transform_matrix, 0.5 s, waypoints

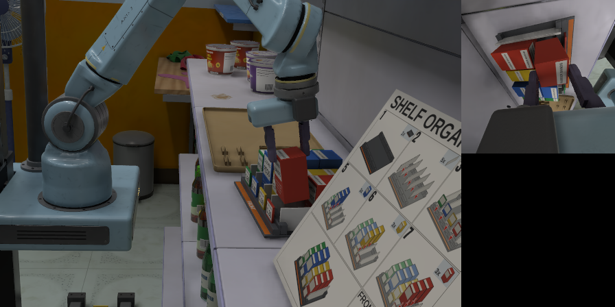R 465 -328 138, 18 1 -98, -98 -10 -18, 43. Base. Camera 251 -1194 413, 11 94 -31, 99 -10 6
matrix: 0.101 -0.978 0.182 0.465 -0.995 -0.099 0.015 -0.328 0.004 -0.182 -0.983 0.138; gripper: 0.043
base: 0.000 0.000 0.000

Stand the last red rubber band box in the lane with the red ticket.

matrix: 0.100 -0.978 0.183 0.472 -0.995 -0.099 0.014 -0.327 0.004 -0.183 -0.983 0.094; gripper: 0.042
